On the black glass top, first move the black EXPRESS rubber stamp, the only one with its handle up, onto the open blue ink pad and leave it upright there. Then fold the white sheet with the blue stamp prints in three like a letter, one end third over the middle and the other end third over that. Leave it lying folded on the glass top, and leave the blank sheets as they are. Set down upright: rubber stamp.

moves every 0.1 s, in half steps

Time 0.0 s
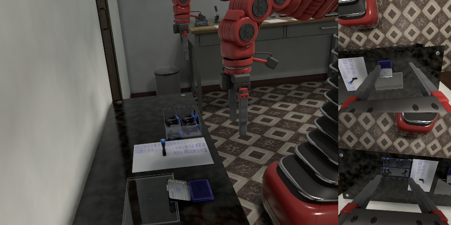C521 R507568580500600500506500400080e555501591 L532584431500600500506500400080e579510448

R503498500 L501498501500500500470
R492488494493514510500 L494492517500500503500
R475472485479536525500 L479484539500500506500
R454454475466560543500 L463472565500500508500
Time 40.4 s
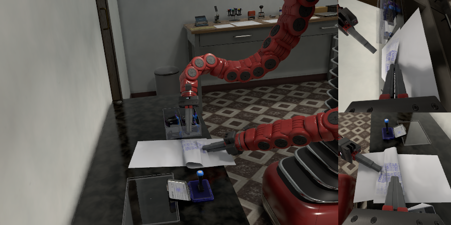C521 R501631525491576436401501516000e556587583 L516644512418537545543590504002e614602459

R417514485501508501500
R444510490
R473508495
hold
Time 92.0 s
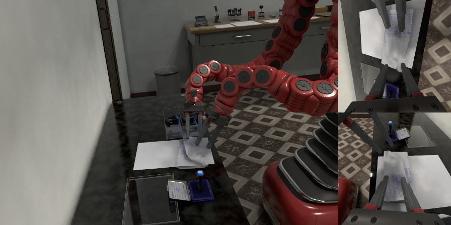C521 R508637521490571430401501515036e562593583 L514632495450587497585549519036e585579466

R502544496 L501524507484484526500e538554541
R501542499 L500526503485486522500
R503538500 L500524500487488518500
R503532500 L500520500488490517500
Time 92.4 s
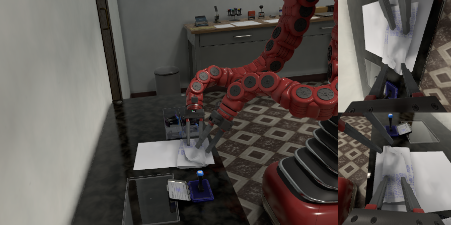C521 R508644520490571430401500515036e563596581 L513636496441579487577561521036e590586472

R501522499 L503516500490492512500e515526522
L503508500e511520517
hold
hold
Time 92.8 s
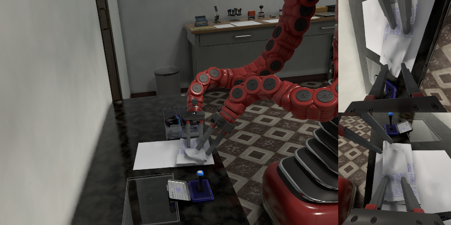C521 R508645520490571430401500515036e563596581 L514638496438576482573565521036e592589474

hold
hold
hold
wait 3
L493498498
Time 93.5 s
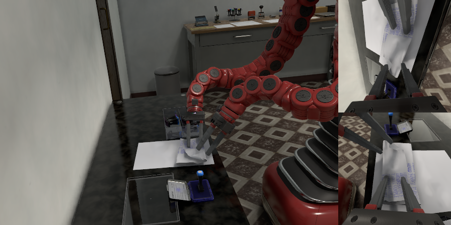C521 R508645520490571430401500515036e563596581 L514638496438576482573565521036e592589474

L487498495
L480496494
L475496494
L472494494
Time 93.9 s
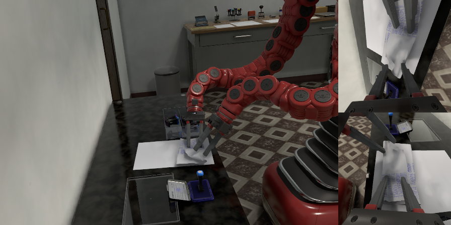C521 R508645520490571430401500515036e563596581 L510637495438576482573565521036e591589475

L471496492
L473496489
L478496491
L485496495
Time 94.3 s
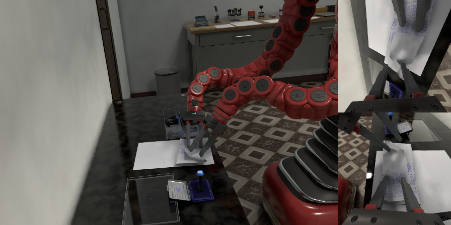C521 R508645520490571430401500515036e563596581 L506637493438576482573565521036e588589475

hold
L497498500
hold
hold
L499496496504494493500
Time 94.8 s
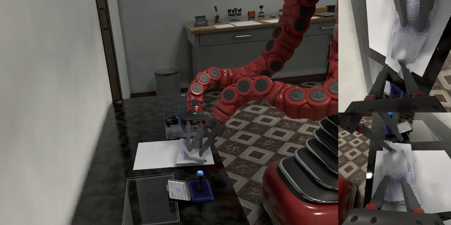C521 R508645520490571430401500515036e563596581 L505637493438576482573565521036e587589475

L496494490506488486500
L493490487509484478500
L490490487509480475500
L491492484509480472500
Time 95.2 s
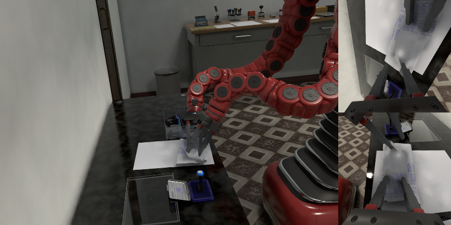C521 R508645520490571430401500515036e563596581 L504636491448583481578555530036e582587477

L488494484511478473500
L486496483511480473500
L484498483513480476500
L484500480512484478500
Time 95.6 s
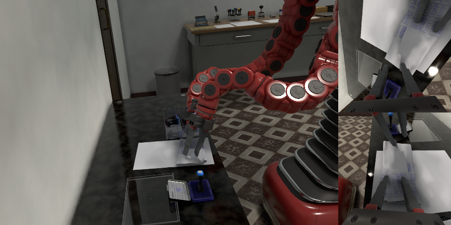C521 R508645520490571430401500515036e563596581 L502636488463591481581541542036e572583481

L482500481510486482500
L481504482508490485500
L482508484506492489500
L483512485504496493500
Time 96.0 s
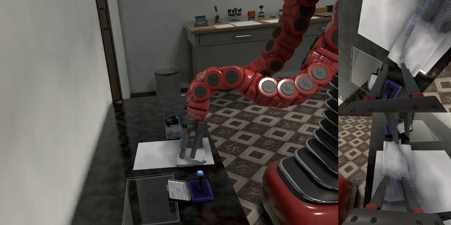C521 R508645520490571430401500515036e563596581 L498637485472595484581532549036e565580483

L488516490
L492520491
L495522494
L496520496
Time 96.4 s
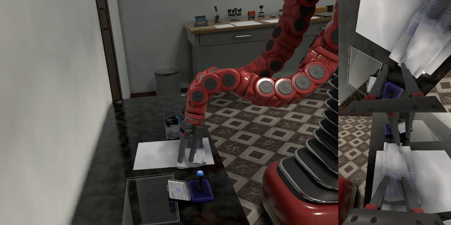C521 R508645520490571430401500515036e563596581 L497640484473595484581531549036e563580483

L499518499
L500516500
L500514500
hold
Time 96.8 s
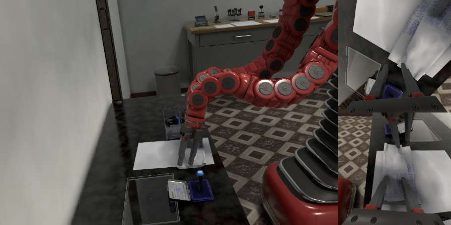C521 R508645520490571430401500515036e563596581 L497643484473595484581531549036e563581484

hold
hold
hold
L501490499
L501478499
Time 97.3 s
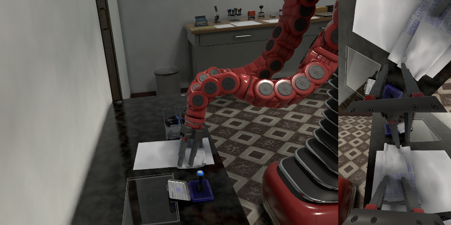C521 R508645520490571430401500515036e563596581 L497643484473595484581532549036e564581484

L501468499
L501460501
L501458501e492474494
L501456501
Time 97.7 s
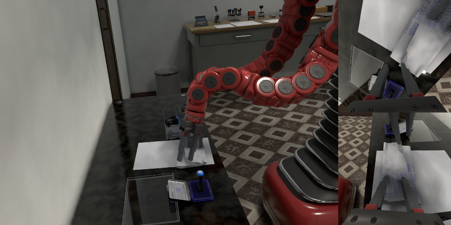C521 R508645520490571430401500515036e563596581 L497637484472595484581532549036e563579483

L501460499
L500466500
L500478500
hold
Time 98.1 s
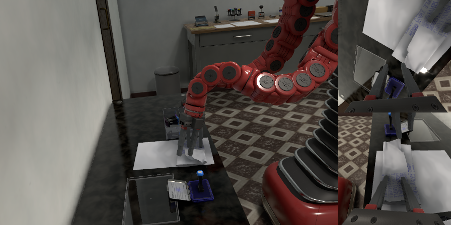C521 R508645520490571430401500515036e563596581 L497632484472595484581532549036e562576482

hold
hold
hold
L504484502
L507468504
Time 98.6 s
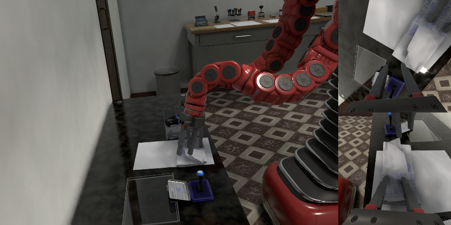C521 R508645520490571430401500515036e563596581 L497631484473595484581532549036e562575482

L511458506
L515460510e505474487
L519472515497504506500e517484484
R500502500 L528486518494510511500
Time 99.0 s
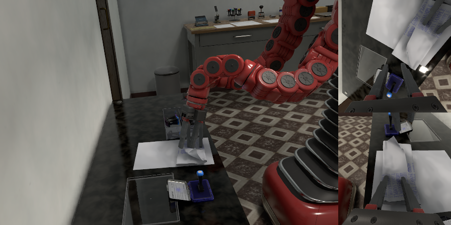C521 R508645520490571430401500515036e563596581 L499626485471594484581533548036e563572480

R500488500 L538494522489522521500
R500468500 L546500528486532529500
R499446499 L550504530483538538500
R494432497500500500490 L553506533483538541500e613546462
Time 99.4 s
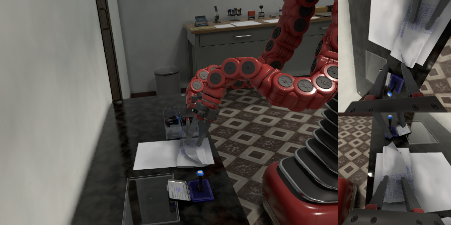C521 R508641520489571430401500515036e563596581 L506626489453587482581550532036e574576474

R483442488500498500464 L549510531486536538500e610548471
R468454475499496499500 L540510525491530534500e600552480
R452468458499494501500 L533516518492524529500e594554489
R442476445499494501500 L528522512494518528500e588556494
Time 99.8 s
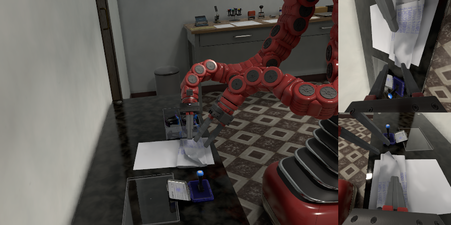C521 R502634516491571430401501513000e557590579 L512628493436576486574566516036e591584470

R447486435500494500500 L522526509495516527500
R457494431500494500500 L522534506496514525500
R471504426 L520532509497512523500e567542495
R480510423501496501500 L518532508497510520500e562546502
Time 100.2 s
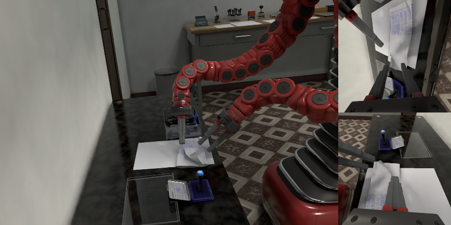C521 R495633505494570429400501510000e548584570 L515633494426566490565575510036e602591469

R487514427 L515526505498508516500e548540504
R489510436501498501500 L508516503497506511500
R496510457501498501500 L506508503498504507500
L503502503
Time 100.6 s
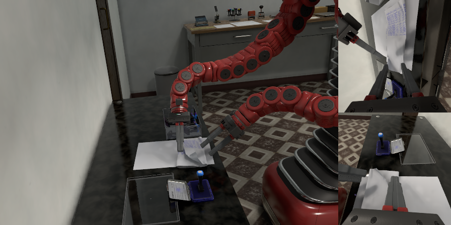C521 R493636496495571429400501508000e544580561 L516636495421561491561579507036e609596469

hold
hold
hold
R501504499 L502486496511496495500
R501510499 L500472494522492488500
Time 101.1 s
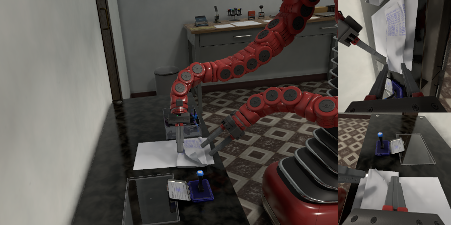C521 R493636495494571430400500508000e543580560 L517636495422562492561579507036e609596469

R503518500 L499456490535486481500
R503522500 L498450489540486479500
R501526499 L498454486545484477500
R503530497 L498462489547484477500e468488489
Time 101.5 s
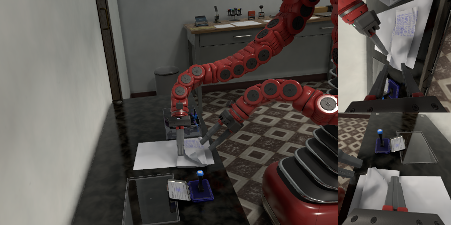C521 R493639495495571430400500508000e543580560 L516630493429571499568568527036e606593468

R503530497 L495474489547484477500
R504528499 L490488490547486477500
R504524499 L485500490546486476500
R504520502 L480508491546486476500
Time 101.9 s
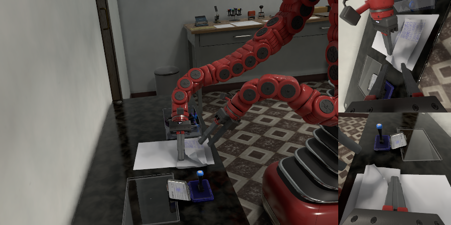C521 R494644494495571430400501508000e542580559 L515627491438578513572549548036e600593467

R501512501 L480514491545484477500
L479514492540486479500
L480514494537486481500
L482512495530490485500
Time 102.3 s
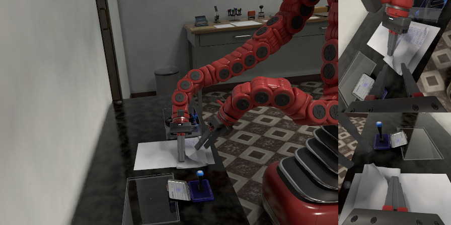C521 R494645494494571429400500508000e542580559 L512630489447580527573527563036e593594466

R501504501 L489506497520492489500
hold
hold
hold
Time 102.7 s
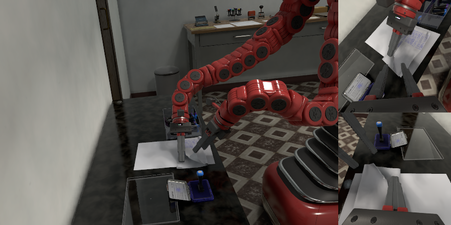C521 R494645494494570429400500508000e542580559 L510631489450580532572518568036e590594465

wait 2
L494506503
L490514507
L484522509
L483526511
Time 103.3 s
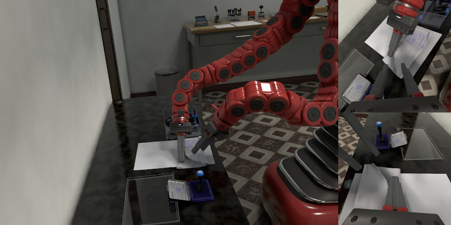C521 R494645494494570429400500508000e542580559 L509633489450580532572518567036e589595466

L481530512
L481530512
L483524511
L484520509
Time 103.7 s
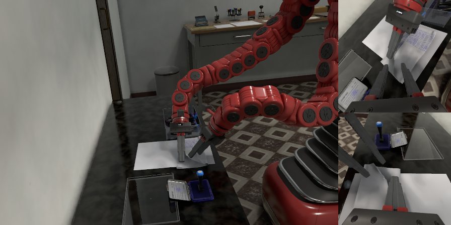C521 R494645494494570429400500508000e542580559 L506637491450580532572518568036e587596468

hold
hold
hold
L500500500500500500464
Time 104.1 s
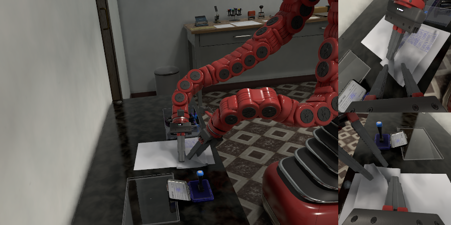C521 R494645494494570429400500508000e542580559 L504639492450580532572518567036e587597469

hold
hold
hold
hold
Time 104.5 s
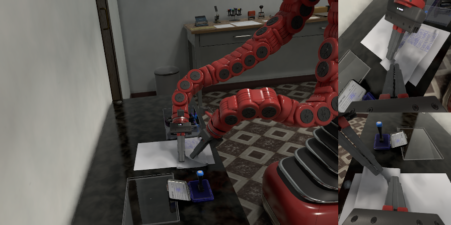C521 R494645494494570429400500508000e542580559 L504639492450580532572518567002e587597469

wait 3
L503496500
L504494499
L506492497e503496492
L506490497e503494489
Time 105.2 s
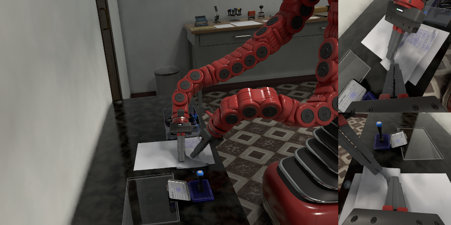C521 R494645494494570429400500508000e542580559 L505639492450580532572518567002e587597469

L509488497
L509488497
L509488495
L507490496
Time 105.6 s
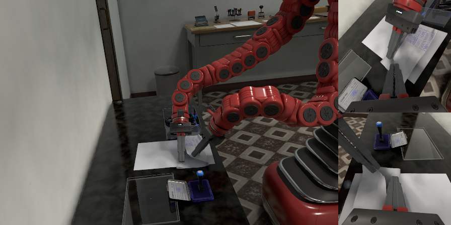C521 R494645494494570429400500508000e542580559 L506637491450580532572518567002e588596467

L506492497
hold
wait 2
L501496501
L503494500
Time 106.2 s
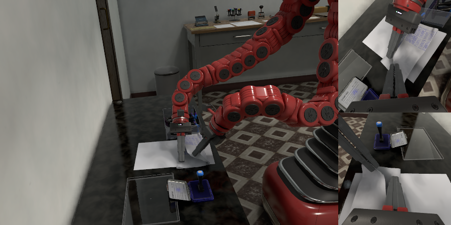C521 R494645494494570429400500508000e542580559 L507636491450580532572518567002e588596467

L504492499
L507490499
L509490497
L510488496
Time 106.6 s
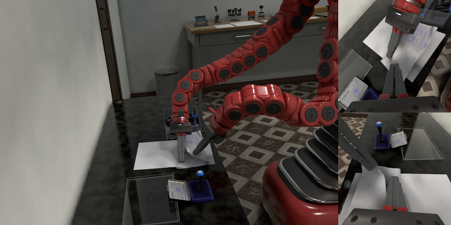C521 R494645494494570429400500508000e542580559 L507635491450580532572518567002e589595467

L510488496
L509490497
L507492499
hold
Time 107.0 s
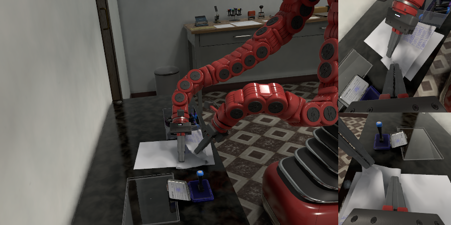C521 R494645494494570429400500508000e542580559 L509634490450580532572518567002e590595466

L504496499
hold
hold
hold
L496504501506500495500
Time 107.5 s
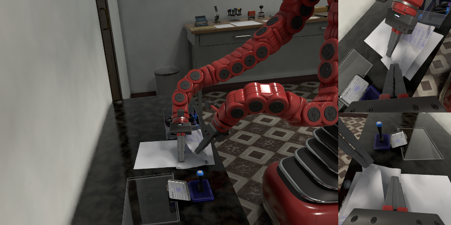C521 R494645494494570429400500508000e542580559 L509634490450580532572518567002e590595466

L489510502509500489500
L481516507515502483500
L479516509519502479500
L480516508522502477500
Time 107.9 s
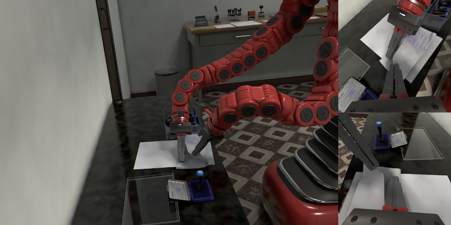C521 R494645494494570429400500508000e542580559 L506637491458582539573505568002e584594465

L483518505523502475500
L482514501523502472500
L484514501525502471500
L486510500526502470500
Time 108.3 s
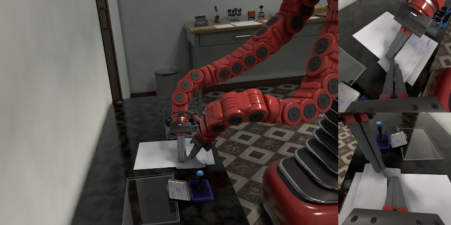C521 R494645494494570429400500508000e542580559 L503639491470581551573485566002e573591463

L490510498526504470500
L490506498526502472500
L493506498522502477500
hold
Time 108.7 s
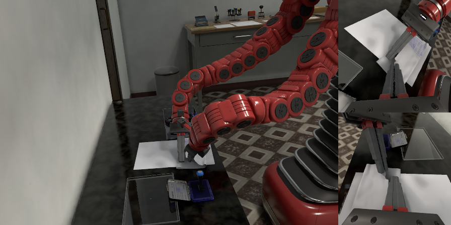C521 R494645494494570429400500508000e542580559 L502641491483577562571466562002e562585459

hold
L500498503503500497500
L500498503501500499500
hold
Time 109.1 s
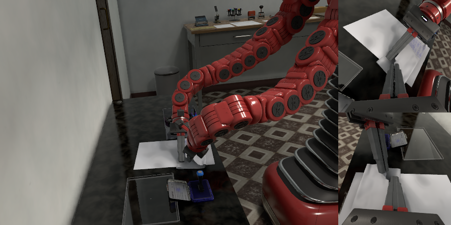C521 R494645494494570429400500508000e542580559 L501641491485576563570463561002e560583459

L500498500
hold
R501496501
R499478501
R499456501
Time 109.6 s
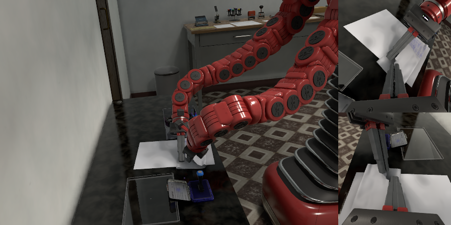C521 R494644494494571430400500508000e542580559 L501641491485576563570463561002e560583459

R497436500
R503438503
R507454507
R514472520500500500536
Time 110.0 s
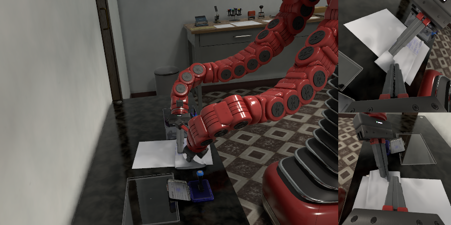C521 R494636495494571430400500509000e544580560 L501641491485576563570463561002e560583459

R528486545
R543496566
R554500586
R560500592
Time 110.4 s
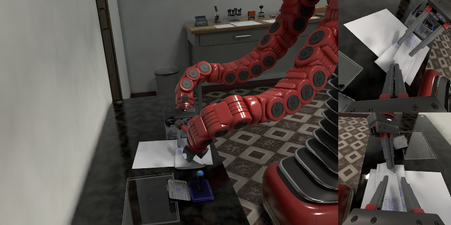C521 R500635505494571430400500509036e550586568 L501641491485576564570463561002e560583459

R558502588
R549506572499498499500
R534508548
R518514527 L501500501
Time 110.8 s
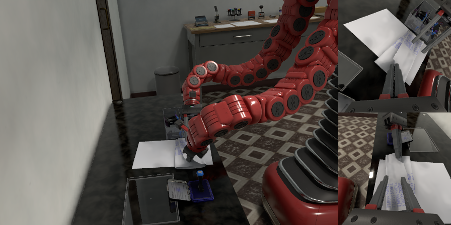C521 R507636515494571430400500509036e558591578 L501641491485576563570463561002e560583459

R510524510 L500502500
R504532504
R503538500 L499502501
R501540499 L499502501
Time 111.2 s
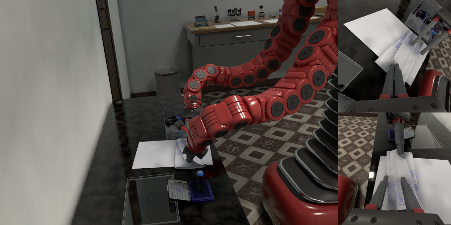C521 R508641516495571430400500508036e559593578 L501642491485576563570463561002e559583459

R501538499 L499502501
R501532499 L500502500
hold
hold
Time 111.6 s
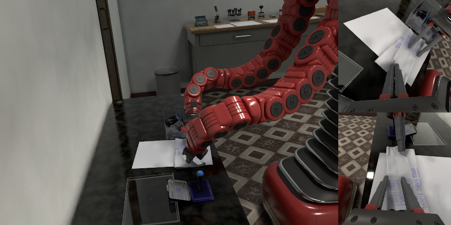C521 R508645516494571429400500508036e559595578 L501642491485576563570463561002e559583459

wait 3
L500498497
L497498494
L496498490
L496498487
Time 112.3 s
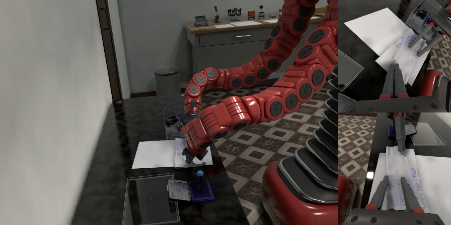C521 R508645516494570429400500508036e559595578 L501643490485576564570463561002e558582459

L495498486
L496498484
R503506503 L498500486
R501498501500500500500 L504498502
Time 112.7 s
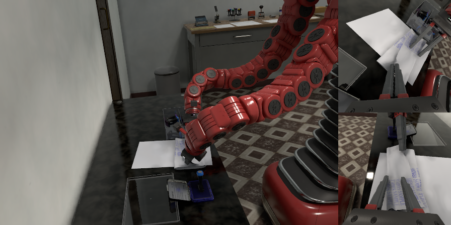C521 R507645515494570429400500508036e559595577 L500642489485575564570462561002e557581458

L504498504
hold
hold
hold
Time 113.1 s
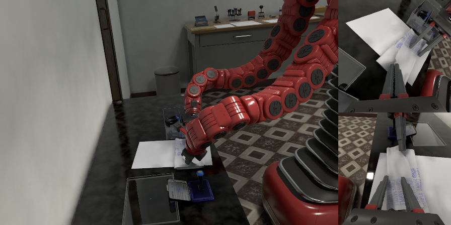C521 R508645515494570429400500508036e559595577 L500642489485576564570463561002e558582458

hold
R501502501 L503498500
R501506501503500500500
hold
R500508503
R500508503503500500500 L499500496
